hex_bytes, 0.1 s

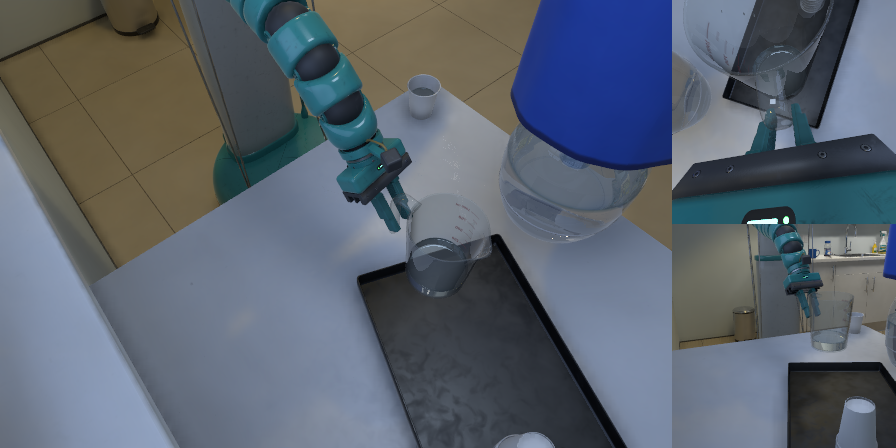R 71 676 457, 42 82 -39, -68 1 -73, 22. Camera 1584, -4 83 55, 100 5 0

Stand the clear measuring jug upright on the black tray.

83585883179981189BFEF
